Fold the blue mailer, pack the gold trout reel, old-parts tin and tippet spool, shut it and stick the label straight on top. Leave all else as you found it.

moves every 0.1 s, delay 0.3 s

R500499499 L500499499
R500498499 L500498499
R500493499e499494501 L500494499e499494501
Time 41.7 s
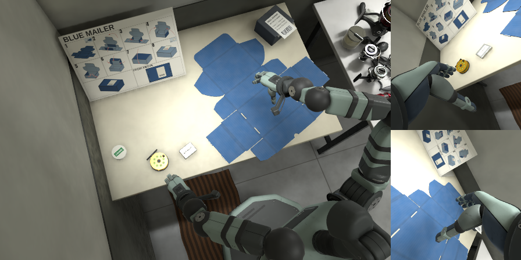C573 R556763366499600500440500580081t513490603i518589604m503590605r489590602e635711327 L483786285500600499560500420081t513510603i518411604m503411605r489410602e546696240

R500487498e499488501 L500488499e498487501
R500481498e499482501 L501482499e499482501
R501477499e499479500 L501477498e500480500
R501472499e498477498 L500472499e502478499
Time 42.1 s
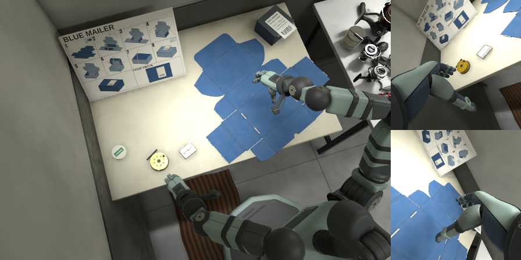C573 R555761366499600500440500580081t513490603i518589604m503590605r489590602e635710326 L483784285500600499560499420081t513510603i518411604m503411605r489410602e546696239

R500475499e498478499 L500475499e500479500
R500478499e499479500 L500479499e499479501
R500480499e499480501 L500480499e498480501
R500479499e499480501 L500479499e499480501
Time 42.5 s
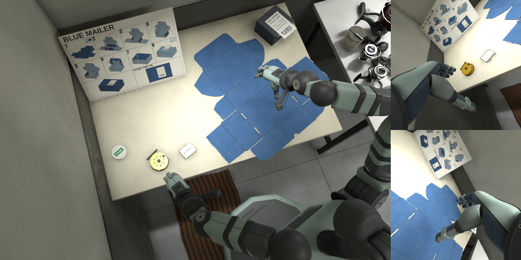C573 R556750366499600500440500580081t513490603i518589604m503590605r489590602e635701326 L483774285500600499560500420081t513510603i518411604m503411605r489410602e547687239

R500478498e499480500 L500478499e499479500
R501479498e499480501 L500479498e499480501
R501480498e499480501 L501480498e499480502
R500480499e499480501 L501480499e499480502
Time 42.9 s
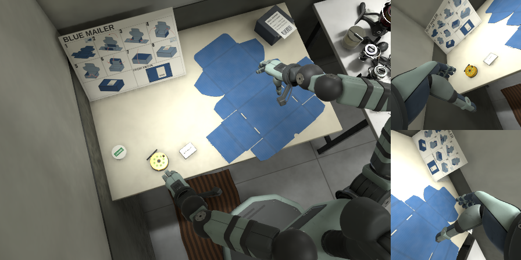C573 R555742366499600500440500580081t513490603i518589604m503590605r489590602e635692326 L483765285500600499560499420081t513510603i518411604m503411605r489410602e547678239

R500479499e498480501 L500479499e498480501
R500478499e498479500 L500479499e499480501
R500478499e499480500 L500479499e499480501
R500480499e499480501 L500480499e498480501
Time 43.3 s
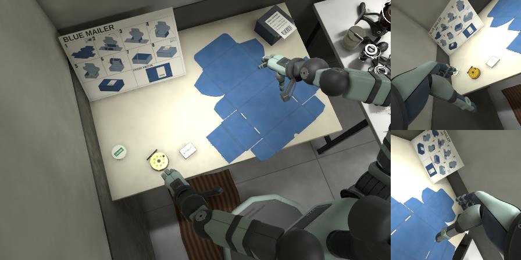C573 R556733366499600500440500580081t513490603i518589604m503590605r489590602e635683326 L483756285500600499560499420081t513510603i518411604m503411605r489410602e547669239

R501480498e499480501 L500479499e498480501
R501481498e499480501 L500481499e498480502
R500484499e499482503 L501485498e497481504
R500490499e499488503 L501491498e496487504
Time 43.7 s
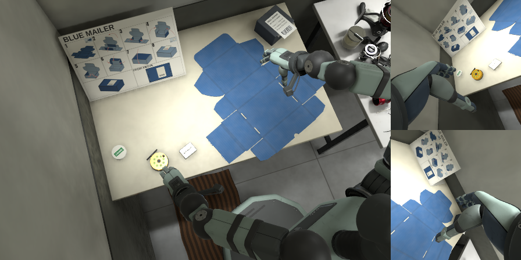C573 R556724366499600500440500580081t513490603i518589604m503590605r489590602e635674326 L483748285500600499560499420081t513510603i518411604m503411605r489410602e547660239

hold
hold
hold
hold
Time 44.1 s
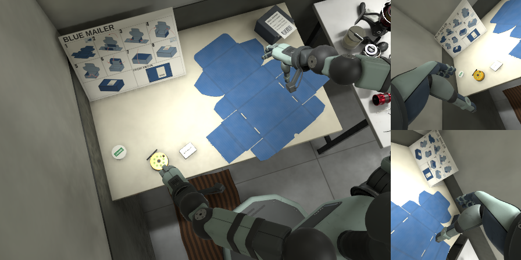C573 R556719366499600500440500580081t513490603i518589604m503590605r489590602e635667327 L483742285500600499560500420081t513510603i518411604m503411605r489410602e546652240

hold
B500498500
B501491502
B502480505
B502469508
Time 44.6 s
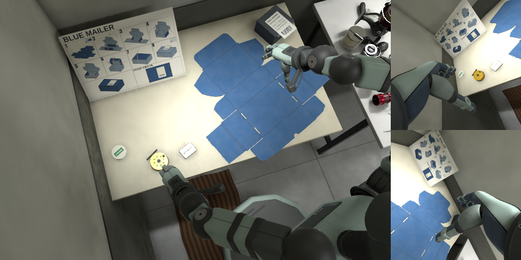C573 R556719366499600500440500580081t513490603i518589604m503590605r489590602e635667327 L483742285500600499560499420081t513510603i518411604m503411605r489410602e546652240

B503459511
B504451513
B505445514
B505441515
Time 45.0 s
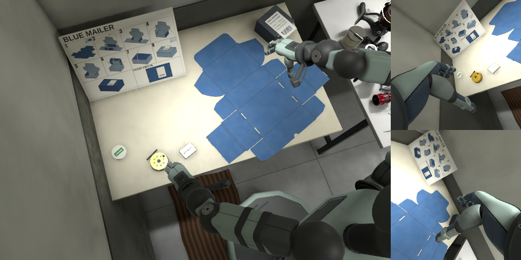C573 R560718371500600500438500579081t513490603i518589604m503590605r489590602e640667332 L489743289501600500561499421081t513510603i518411604m503411605r489410602e552652244

B505441515
B504443514
R500499498 B504447513
B504453512
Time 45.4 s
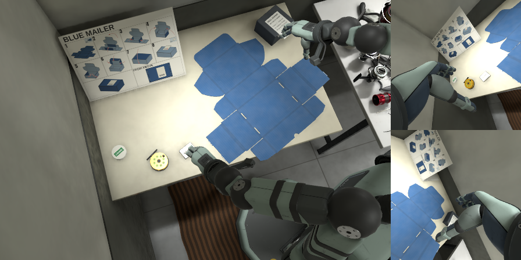C573 R572719386499600500435500576081t513490603i518589604m503590605r489590602e652667349 L505742301500600499565499424081t513510603i518411604m503411605r489410602e568652258

B503462510
B502473507
B501485504
hold
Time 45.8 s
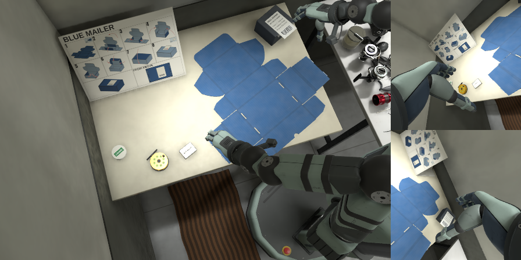C573 R584719400499600500432500573081t513490603i518589604m503590605r489590602e665667367 L519742313500600499568499426081t513510603i518411604m503411605r489410602e585652272

L498500496
hold
hold
hold
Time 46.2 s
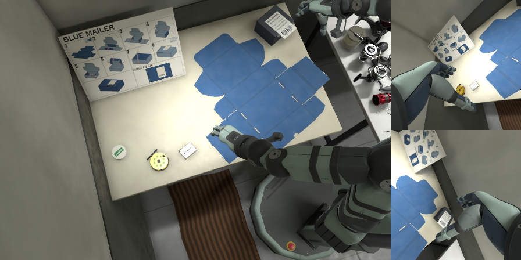C573 R585719403499600500431500573081t513490603i518589604m503590605r489590602e668667373 L522742315500600499568499427081t513510603i518411604m503411605r489410602e589652277

hold
hold
hold
hold
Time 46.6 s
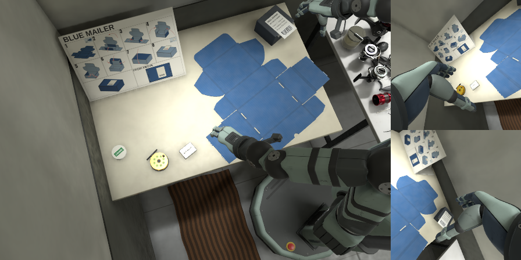C573 R585719403499600500431500573081t513490603i518589604m503590605r489590602e669667373 L522742315500600499568499427081t513510603i518411604m503411605r489410602e590652277

hold
hold
Li499500500m500511500r500504501
Li497500500m500533492r500524499
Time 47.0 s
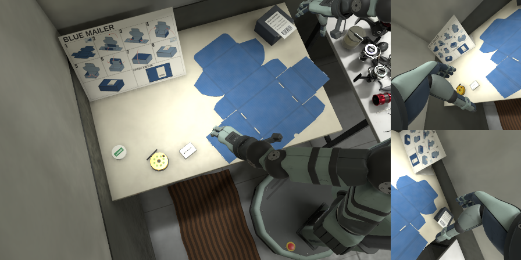C573 R585719403499600500431500573081t513490603i518589604m503590605r489590602e669667373 L522742315500600499568499427081t513510603i518411604m503411605r489410602e590652277

Li496500500m501547473r501550481
Li496500500m502538461r502549460
Lm502519467r502528457
Lm501505483
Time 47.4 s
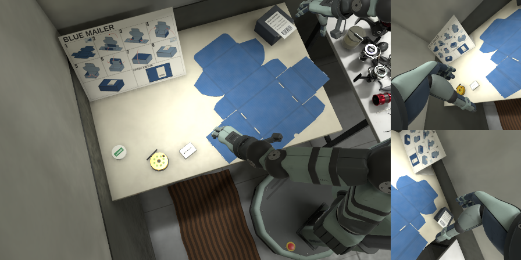C573 R585719403499600500431500573081t513490603i518589604m503590605r489590602e669667373 L522742315500600499568499427075t513510603i516411604m503435601r489427603e590652277

hold
Lr500500497
hold
Ri499500500m500489500r500496501
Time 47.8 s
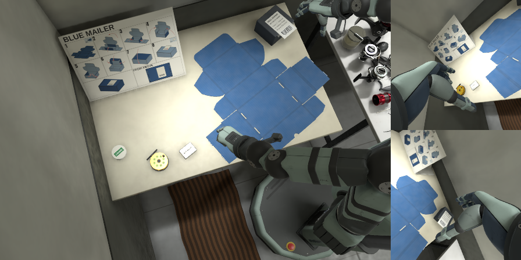C573 R585719403499600500431500573081t513490603i518589604m503590605r489590602e669667373 L522742315500600499568499427060t513510603i513412604m505463563r491467558e590652277

Ri497500500m500467492r500476499
Ri496500500m501453473r501450481
Ri496500500m502462461r502451459
Rm502481467r503472456
Rm501495483
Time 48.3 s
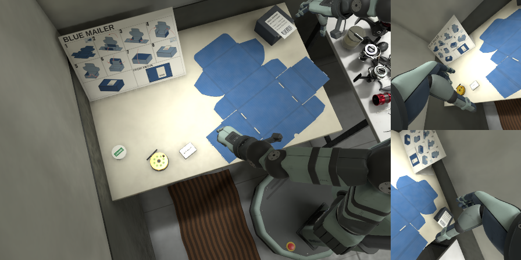C573 R585719403499600500431500573080t513490603i517589604m503575604r489581603e669667373 L522742315500600499568499427060t513511603i513412604m505463563r491467556e590652277

Rr500500491
Rr500501497
Rm500500499 L500500499
L501503502499503500500
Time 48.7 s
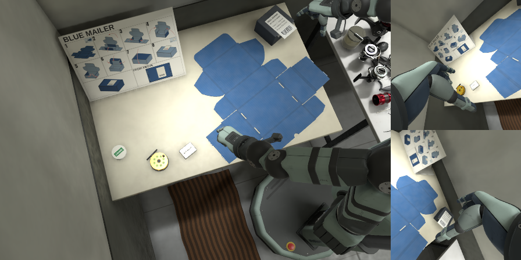C573 R585719403499600500431500573061t513489603i513589604m505537564r492533558e669667373 L522742315500600499568499427060t513511603i513412604m505463563r491467556e590652277

L502509508497508499500
L503516515494514498500e477503506
L505523522493520497500e467506507
L507529528493525496500e459510509
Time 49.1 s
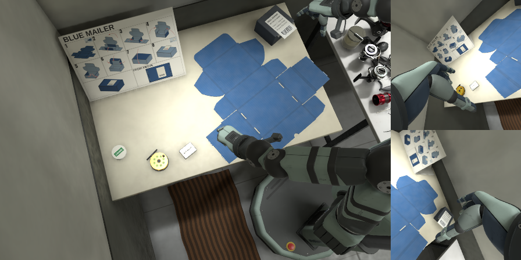C573 R585719403499600500431500573061t513489603i513589604m505537562r492534555e669667373 L522743316500600498566498425060t513511603i513412604m505463563r491467556e589652277

L510534533494529496500e452515511
L512536536496531495500e448521511
L513536538500532495500e446528511
L511534538504532495500e445534509
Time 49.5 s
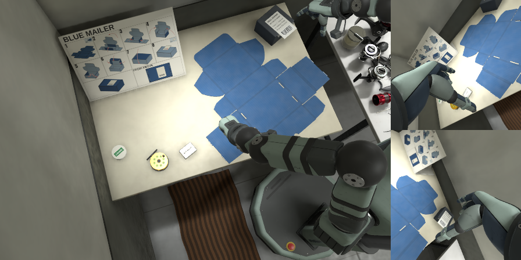C573 R585719403499600500431500573061t513489603i513589604m505537562r492534555e668667373 L525754327503599487539487409060t513511603i513412604m505463563r491467556e576655281

L508531536507529496500e447538506
L503528532509525497500e451542502
L498525527510521498500e456544499
L493522522511517498500e462543496
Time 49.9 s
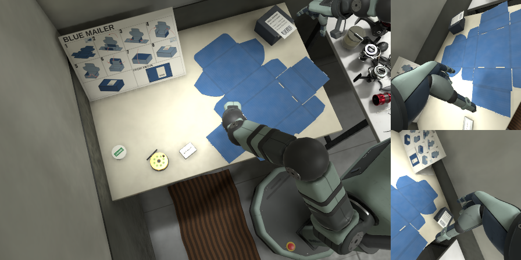C573 R585719403499600500431500573061t513489603i513589604m505537562r492534555e669667373 L530770343504599486491487401060t513511603i513412604m505463563r491467556e554666285

L490519516511513499500e469540495
L488515511510509500500e476534494
L489512506508506501500e483527494
L491508503505503501500e489519496
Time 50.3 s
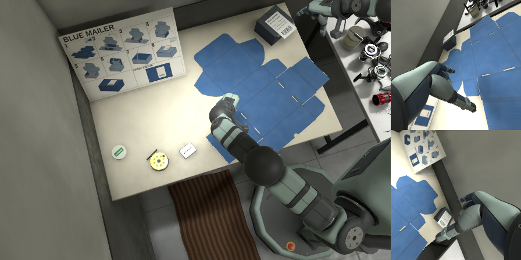C573 R585719403499600500431500573061t513489603i513589604m505537562r492534555e669667373 L529780355505600500462502407060t513511603i513412604m505463563r491467556e535684285

L496504501502501501500
L499500500
hold
hold
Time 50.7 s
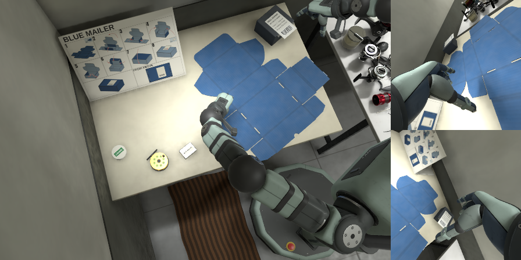C573 R585719403499600500431500573061t513489603i513589604m505537562r492534555e669667373 L524785359505599509455510411060t513511603i513412604m505463563r491467556e528695282

hold
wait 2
L502498498
hold
hold
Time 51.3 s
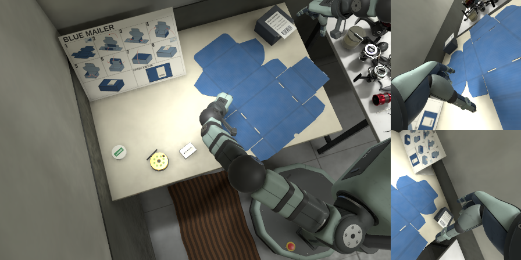C573 R585719403499600500431500573061t513489603i513589604m505537562r492534555e669667373 L524785359505600509455510411060t513511603i513412604m505463563r491467556e527695282

hold
R503518502500493501500t500503501i500493502 L500506500t500498501i500503501
R505536505500485501500t500506501i500490498 L500511501501501500500t500494501i500506501
R507544508500482502500t500508500i500488493 L500514502t500492500i500509496
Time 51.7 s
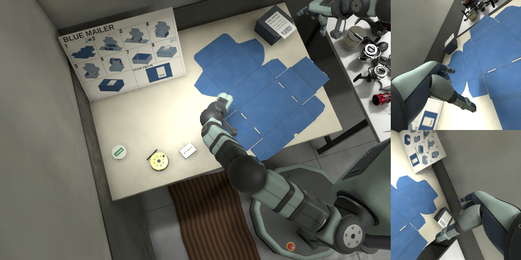C573 R585719403499600500431500573061t513489603i513589604m505537562r492534555e669667373 L524785359505600509455510411060t513511603i513412604m505463563r491467556e527695282

R508543508501482502500t500509495i500490488 L500513502t500490496i500510492
R507542506501482502500t500510490i500493490 L500513501t500491494i500508489
R506541504500482502500t500510487 L500513501i500505490
R506542505500482502500t500508495i500497499 L499513501
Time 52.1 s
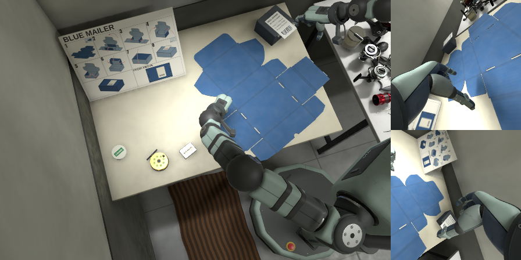C573 R587733406497600500418498557046t513497604i513575600m505537562r492534555e674674379 L524790359505599509454511412049t513505604i513423605m505463563r491467556e527698283

R506543506501482502500t500512500i501488496m500500498r500500499 L499512502t500502491i500502496
R506543506501482502500t500500499i500499499m500499500r500499500e505529513 L499511504t499500490
R506542506500482502500t500504496i500498499m500499500e502528512 L498511505t500497493i500501499
R506542506500482502500t499497496i499506500m500500501r500500501 L498512504t500496494
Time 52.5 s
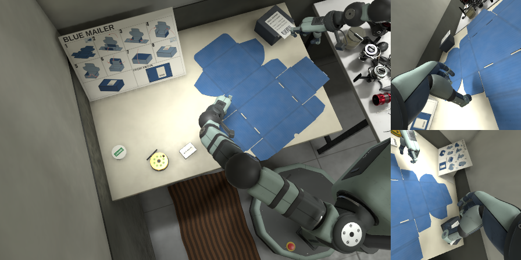C573 R589752409495600500406495533031t513509594i513569593m505537562r492534555e681686386 L523796360505599510455511412035t513494602i513430593m505463563r491467556e526703285

R506541506501482502500 L498511504t500499501i500502500m500500499r500500499
R506541505501482502500i500503500 L497511503t500494500i501507498m500500498r500500498
R505542505500482502500t500499500 L497511503t500499498i500499500m500500499r501500500
R504542506500482502500 L498511504
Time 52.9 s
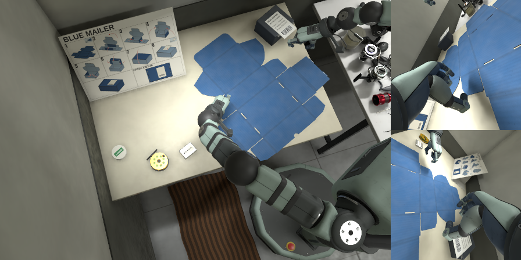C573 R592770412493600499401493507027t513512591i513567591m505536562r492534555e682697391 L523801363505599510455511412032t513492592i513431591m505463563r491467556e526709288

R501542507501483502500 L498512505m500500501r500500501
R494543509501490501500 L498512505i500499500
R488544511 L498511504
R484544511 L497511504
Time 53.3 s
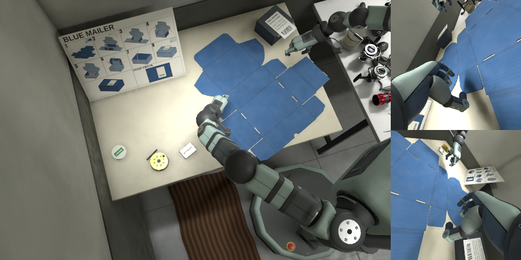C573 R593789415490600497403490480030t512510591i513569591m505536562r492534556e677706395 L521806365505599510455511412030t513490591i513431591m505463562r492467556e527715290

R483541510500500501500 L497511504
R489525506 L499506502
hold
hold
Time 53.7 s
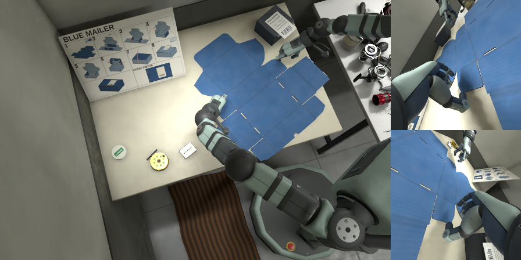C573 R588808420490599497404490474030t513510591i513569591m505536562r492534556e663718397 L520812368505599510455511412031t513491591i513431591m505463562r492467556e528721292

L501499498
hold
R500500499
R500501499
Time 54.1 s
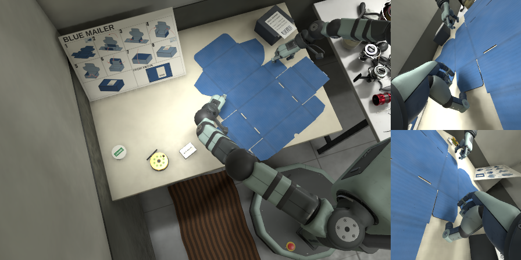C573 R586813422490599497404489474030t513510591i513569591m505536562r492534556e659724397 L520813368505599510455511412031t513491591i513431591m505463562r492467556e528724293

R500505499 L501504499
R500509498 L501509498
R500511498 L501512498
R500511499 L501511499
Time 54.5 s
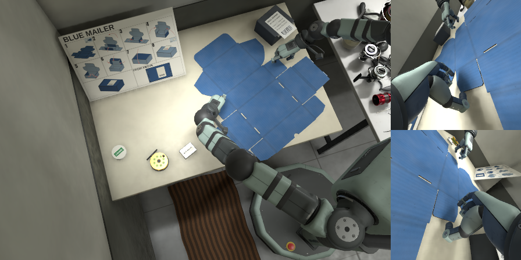C573 R586813422490599497404489474030t513510591i513569591m505536562r492534556e659725396 L520813368505599510455511412031t513491591i513431591m505463562r492467556e528724293

R500508499 L501508499
L501504499
R501503498 L501503499
Rt500499500
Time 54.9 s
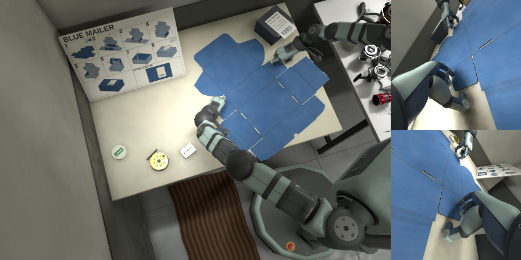C573 R586818422489599497404489474030t513510591i513569591m505536562r492534556e657728396 L520818368505599510455511412031t513491591i513431591m505463562r492467556e529729293

R501502499 L501503499
hold
L501502499
hold
hold
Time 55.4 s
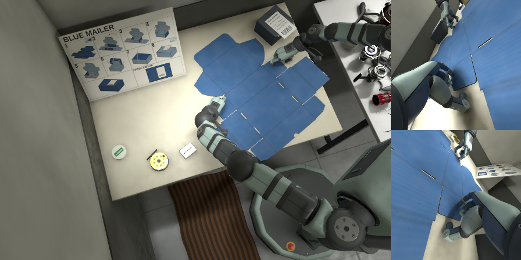C573 R586818422490599498404489474030t513510591i513569591m505536562r492534556e656729396 L520819368505599510455511412031t513490591i513431591m505463562r492467556e530731294

R501501498
Rt501498500 L501501499t499499500
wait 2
R499502496 L503501501
R496502494 L505501503
R494502493t501499500 L507501504
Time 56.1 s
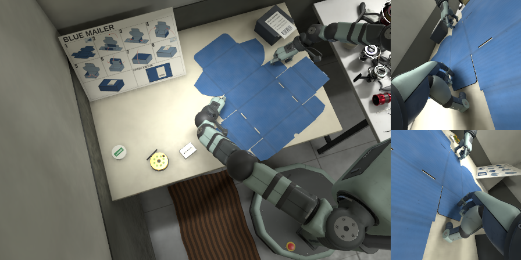C573 R586818422490599498404489474030t513510591i513569591m505536562r492534556e656729396 L520819368505599510455511411030t513490591i513431591m505463562r492467556e530730294

R494502493 L507501503t501501500
R494502492 L507501504
R495502492t501500500 L507501504
R496502493
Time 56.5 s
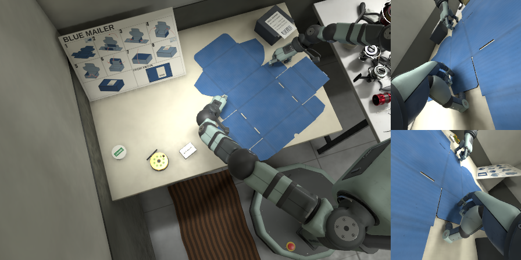C573 R584818421490599498404489474031t513509591i513569591m505536562r492534556e656728396 L522819370505599510455511412030t512489591i513431591m505463562r492467556e530730295

Rt503502500 L506501501t502499500
Rt503503500 L505501501t503498500
Rt504504499 Lt504497499
Rt504505499
